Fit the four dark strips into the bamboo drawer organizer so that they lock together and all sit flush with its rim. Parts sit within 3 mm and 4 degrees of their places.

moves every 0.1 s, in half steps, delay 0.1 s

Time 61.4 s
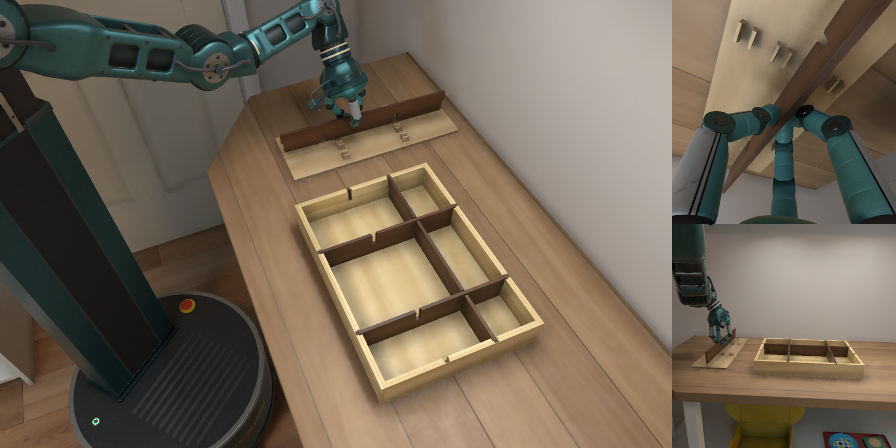C550 R499698492513598513464493593000t500487652i505503651m495503652e436637456

R500460500502500499500
R500448500502500499500
R499446498
R499450498502500499500
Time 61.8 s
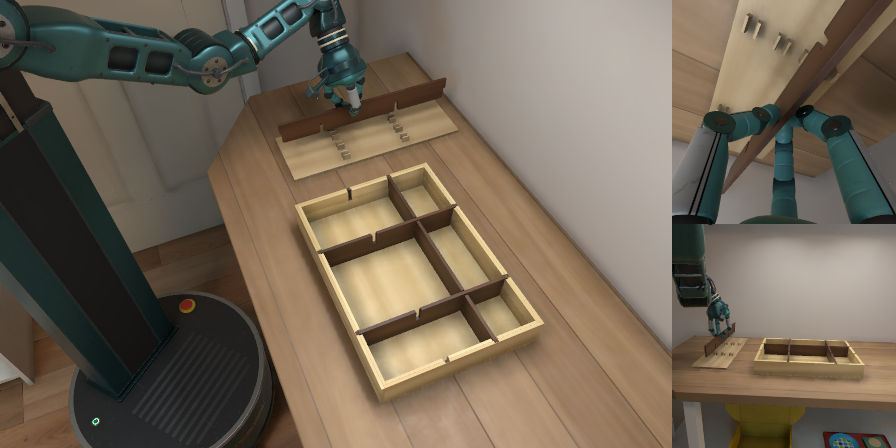C550 R499689492514598513464493593000t500487652i505503651m495503652e436637456

R500468500
hold
hold
hold
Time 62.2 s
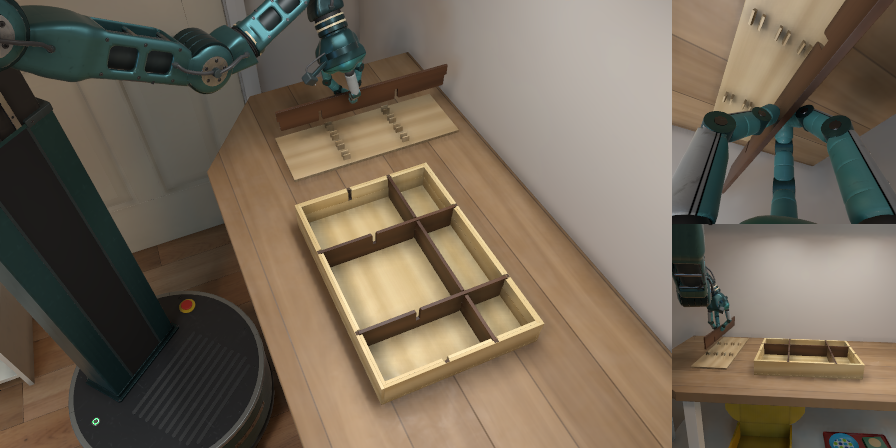C550 R499684492515598514464492593000t500487652i505503651m495503652e436637456

R490498529504508502500
R478496561510518505500
R465494582515528506500
R462496585521538506500
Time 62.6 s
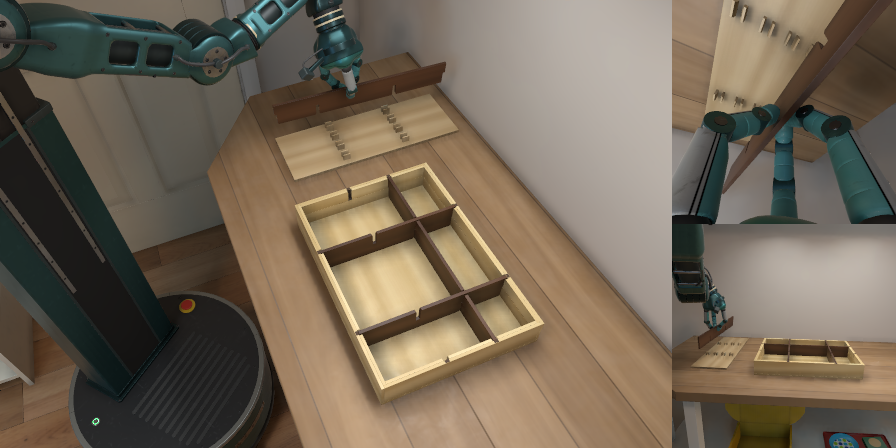C550 R496683500514598517473487595000t500487652i505503651m495503652e436630462

R477498569525548505500
R501500541530558501500
R534502503529566497500
R561500467525568495500
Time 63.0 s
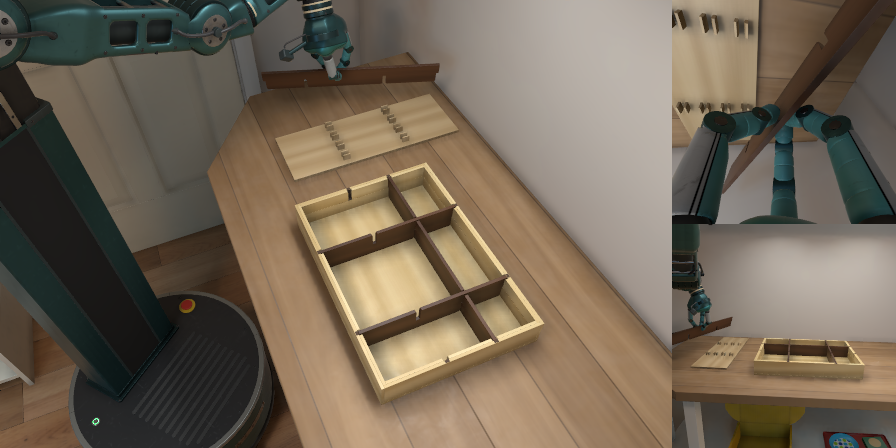C550 R493683513521593529510469594000t500487652i505503651m495503652e438625464

R576496441519568495500
R577496427515568496500
R572494421513566497500
R568492416512564498500
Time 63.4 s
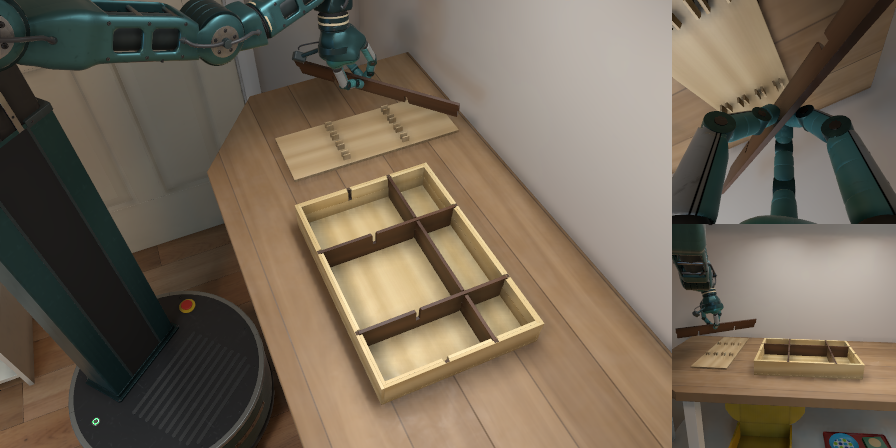C550 R509683501539589525552456573000t500487652i505503651m495503652e445625456

R563490413509564498500
R559488411509564498500
R553486408510568499500
R549482406510570499500
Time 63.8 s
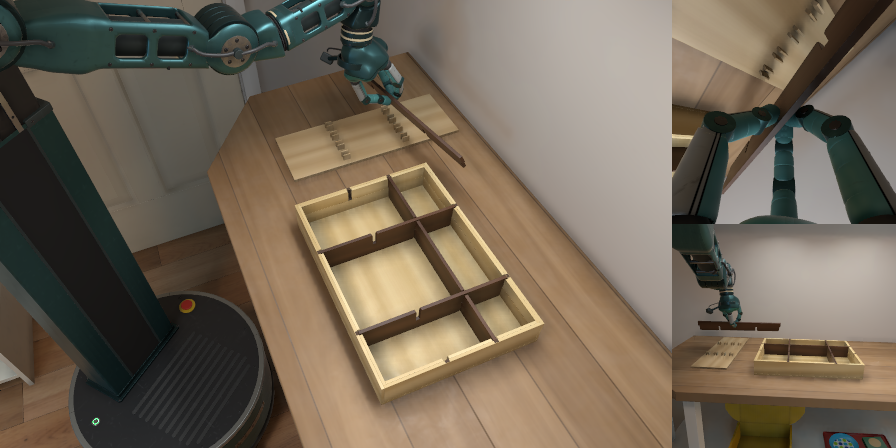C550 R523681481549587510579451538000t500487652i505503651m495503652e452623447

R542478407511570501500
R535476408513572502500
R527476412512572505500
R520474415512572505500
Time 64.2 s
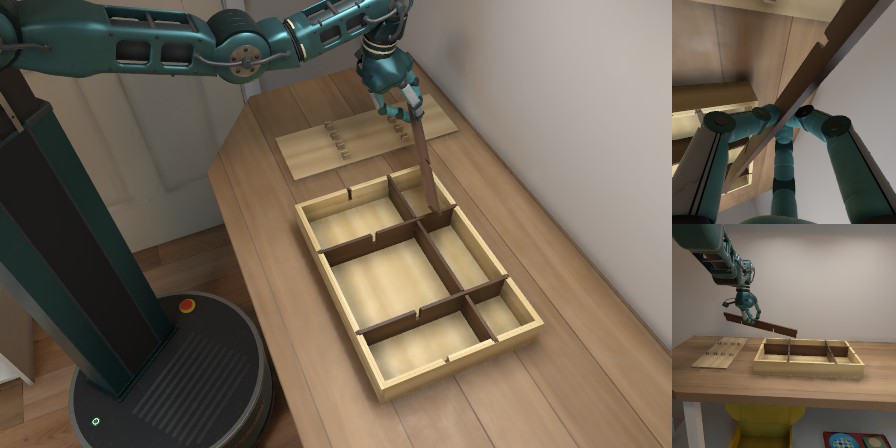C550 R531677463549587494587451494000t500487652i505503651m495503652e457621440

R513472419514572507500
R508472423513572510500
R502472425513572510500
R498474429516572510500
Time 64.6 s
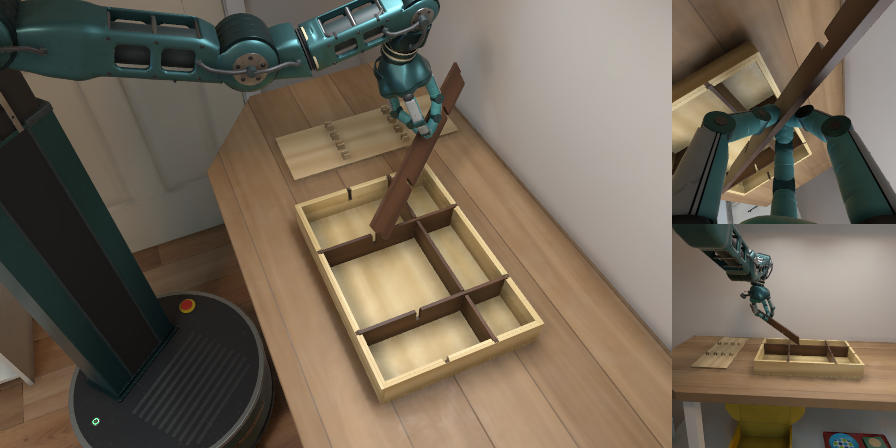C550 R533671444534591478570460440000t500487652i505503651m495503652e463617428

R495476431516572510500
R493476433516572510500
R492480431518570509500
R490488430519572505500
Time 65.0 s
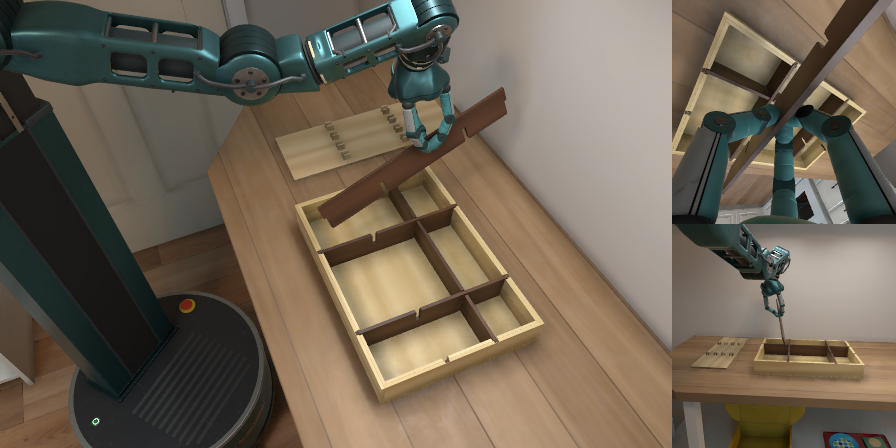C550 R532666429514596477531473409000t500487652i505503651m495503652e464618417

R488496427520572502500
R485504424518572500500
R480512420517572496500
R474520420515572496500
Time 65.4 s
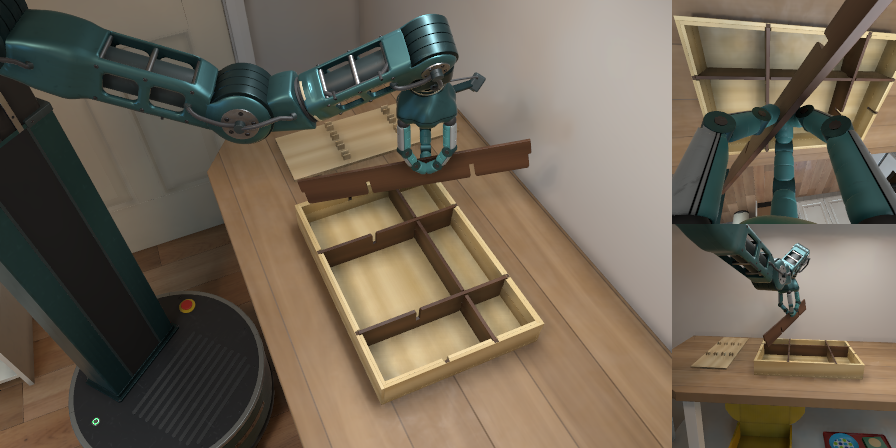C550 R529665413503599486479487403000t500487652i505503651m495503652e459629404

R466528419513572497500
R463534422511572501500
R461540429512570505500
R464544436513566510500
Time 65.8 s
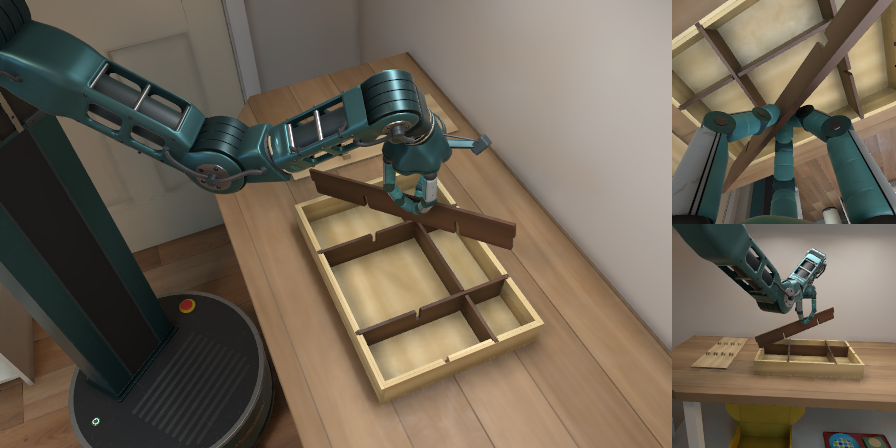C550 R521672396500600496432497427000t500487652i505503651m495503652e449642396

R473548449515556511500
R481550461516546510500
R492546475518532506500
R498538486517520504500
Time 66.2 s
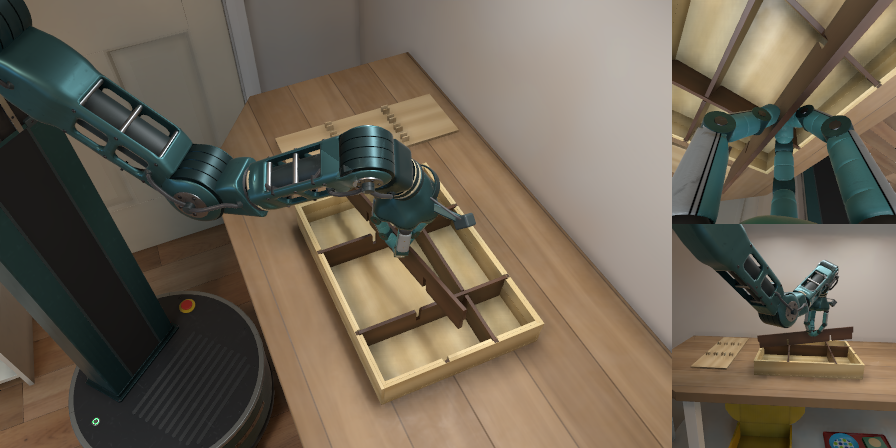C550 R516682386493599509409498459000t500487652i505503651m495503652e444647391

R500520494510510502500
R500506497
hold
hold
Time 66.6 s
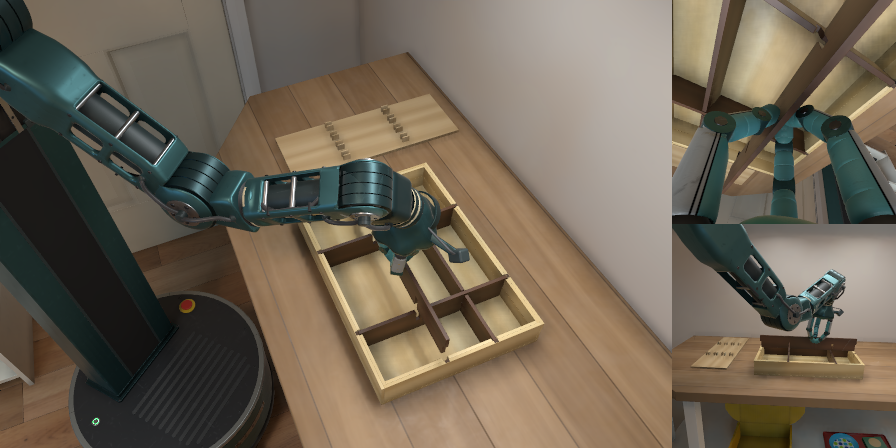C550 R516686385493598516406499465000t500487652i505503651m495503652e443647389

R500506500500498500500
R500514500502496499500
R500514500502496499500
R500512500
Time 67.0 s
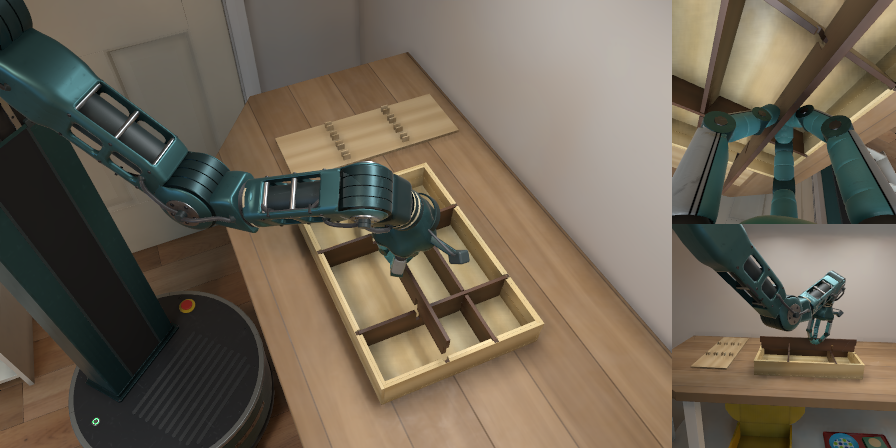C550 R516688385493598516407499463000t500487652i505503651m495503652e443647389

R500514500
R500516500
hold
R500502500
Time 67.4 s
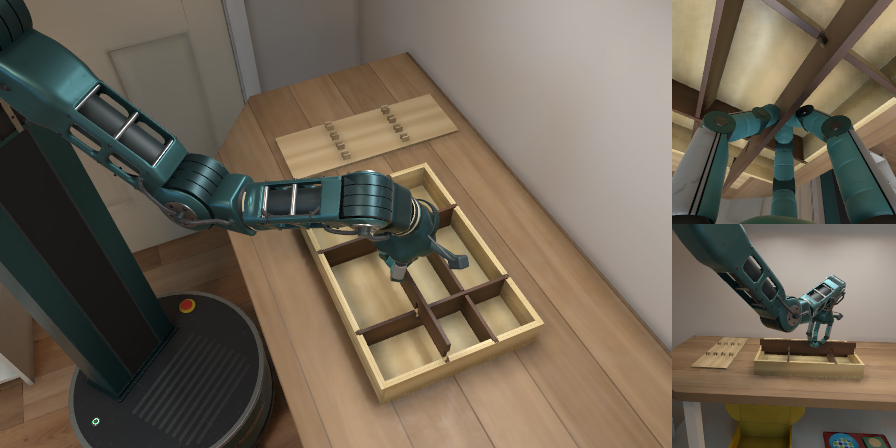C550 R516691385493598516407499462000t500487652i505503651m495503652e443648389

hold
hold
R498510501
R498520501498500501500
R500524500
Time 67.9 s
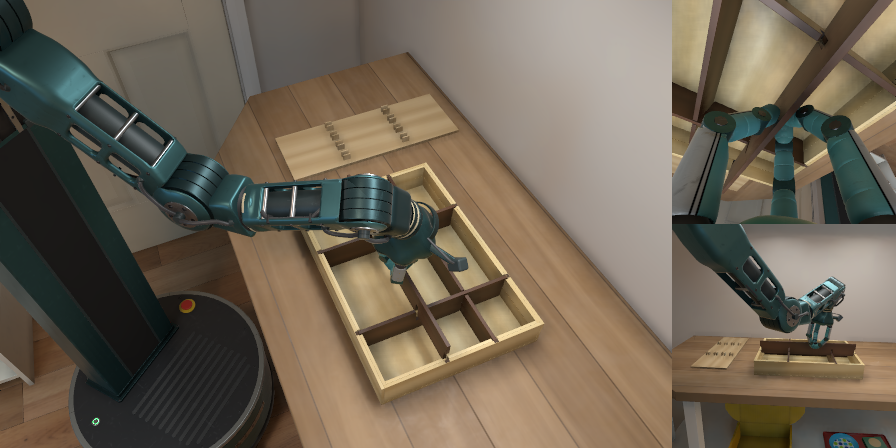C550 R516693385492598516407499463000t500487652i505503651m495503652e442648390

R502522499
R500514497
R499508498
R501504502
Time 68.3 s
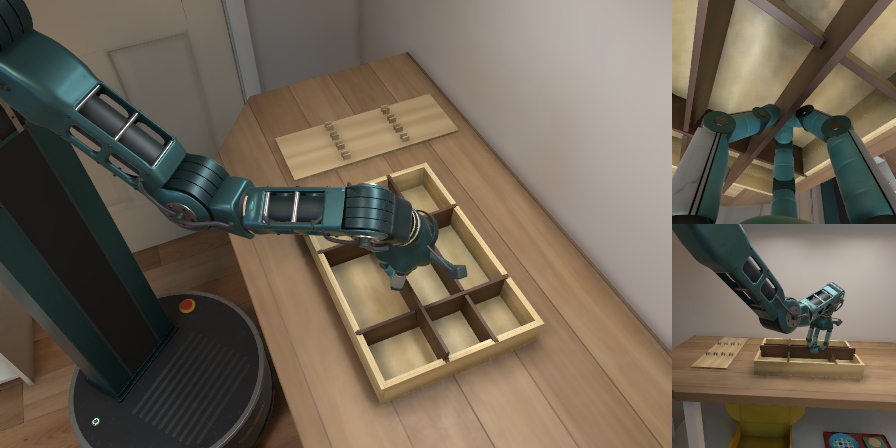C550 R516697385492598516407499462000t500487652i505503651m495503652e442649390

R500504506
R500504503
R499504498
hold
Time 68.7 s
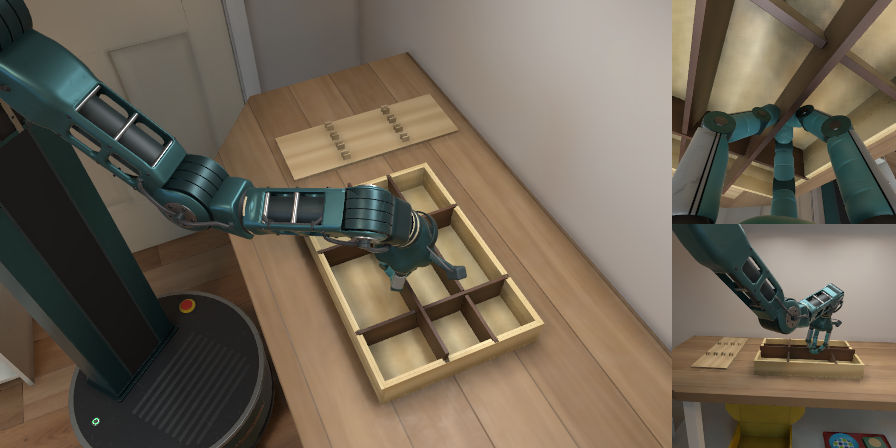C550 R516698386492598516407499462000t500487652i505503651m495503652e442649390

hold
hold
R502506499
R502514499
R500516500
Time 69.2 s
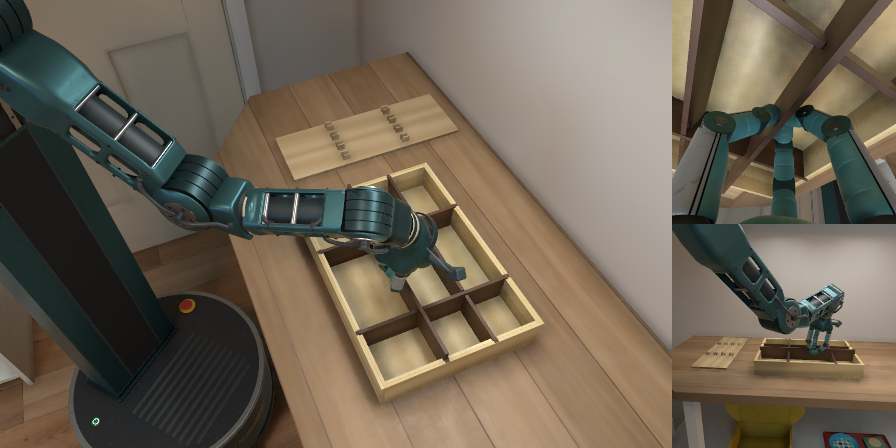C550 R516699385492598516407499462000t500487652i505503651m495503652e442649390

R500516500
R500512500
R500506500
R500502500
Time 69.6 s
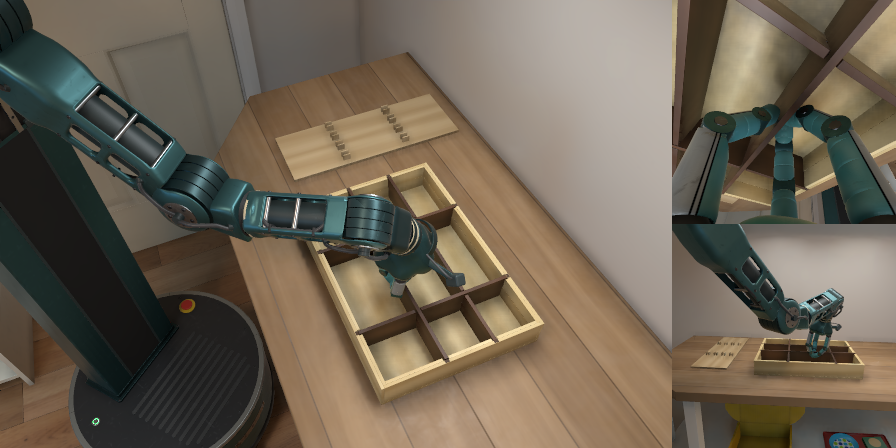C550 R516702385492598516407499462000t500487652i505503651m495503652e442649390

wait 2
R500500500t500517491i480489485m521488484
Rt500499500i499500500m501500500
Ri501500500m499500500
Rt500499500i501501500m499501500
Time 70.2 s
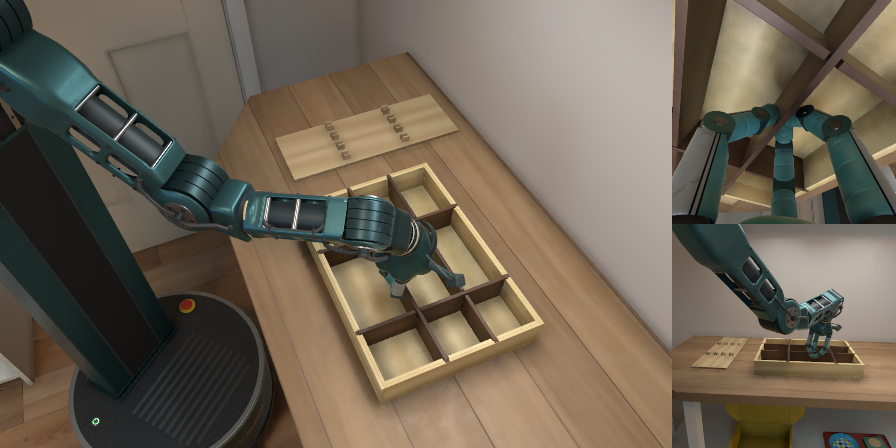C550 R516702385492598516407499462003t500485652i506504652m494504653e442649390

Rt500499499i501501499m499501499
Rt500498499i502501499m498501499
Rt500492500i510506500m489506500
Ri512507500m488507499
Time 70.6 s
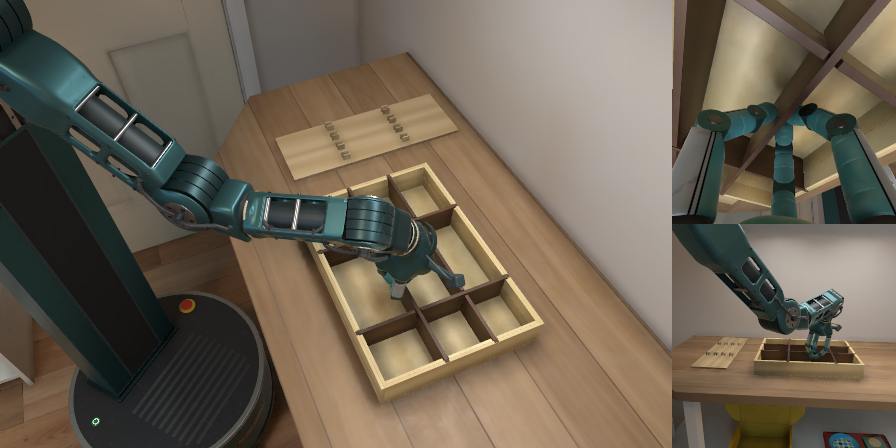C550 R516702385492598516407499462011t500481652i510506651m490506652e442649390

R500500500t500496501i510505501m490506500
Rt500501500i503502501m496502500
Rt500503500m500500501
hold
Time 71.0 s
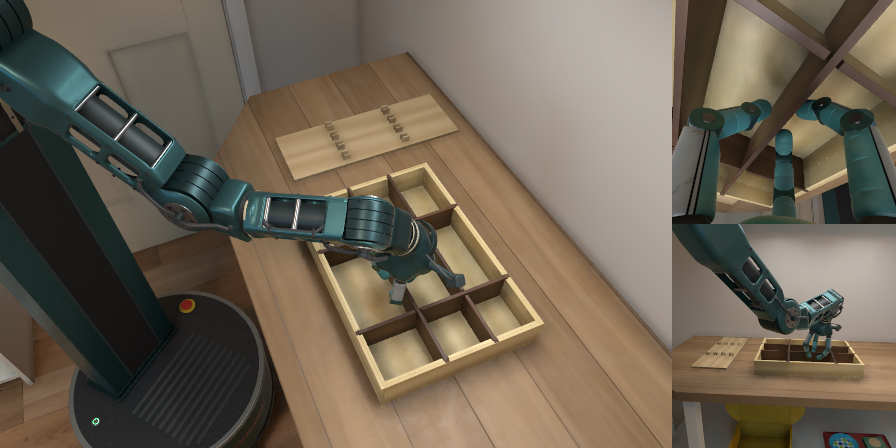C550 R516702385492598516407499462027t500478652i518511652m481511652e442649390

hold
hold
hold
R500478500
R500454500
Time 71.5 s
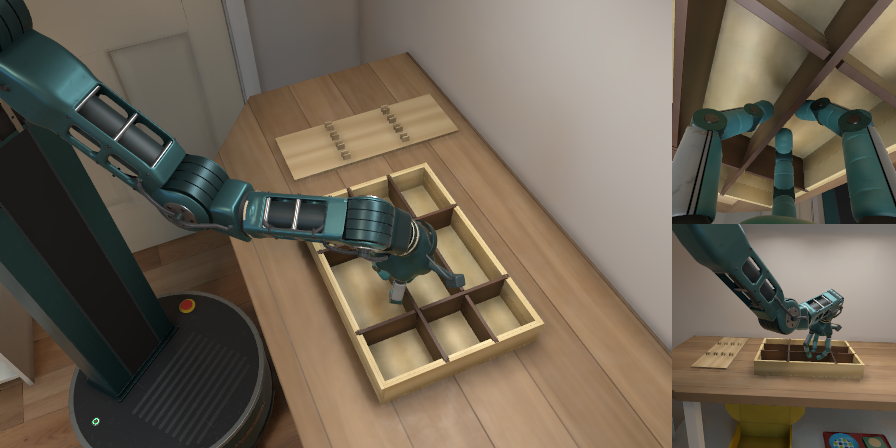C550 R516701385492598516407499462025t500480652i518510652m482510652e442649390

R500442497500504500500
R498446488501510502500
R500446463501522502500
R501446436501532502500
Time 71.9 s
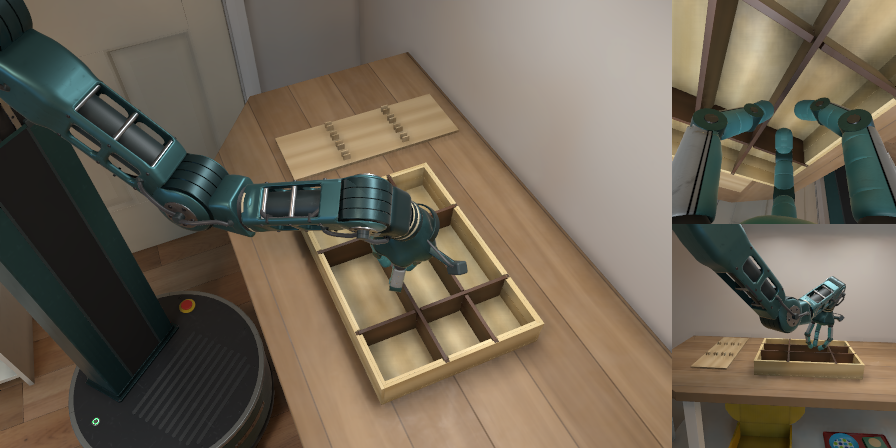C550 R516689382493598517404499470025t500480652i518510652m482510652e443647388

R498446420498536501500
R499446415498536501500
R497446416500534500500
R499446418500534500500
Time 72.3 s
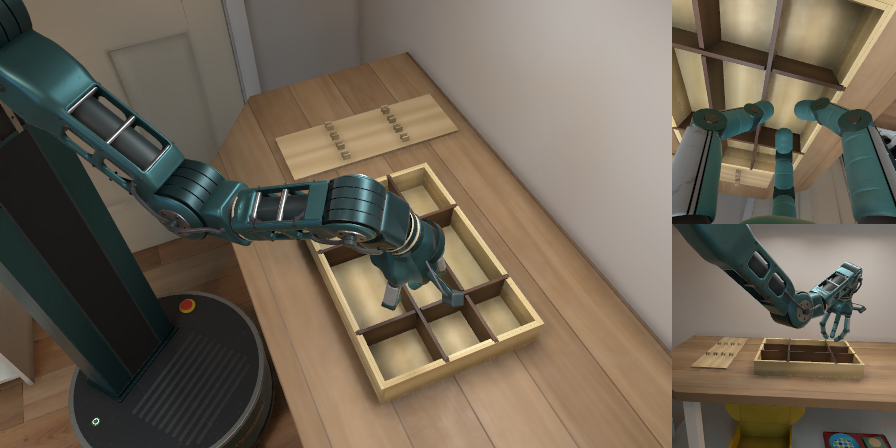C550 R516677364498598518400498496025t500480652i518510652m482510652e444643380

R497456432500530500500
R499468449499522498500
R500482472499512498500
hold
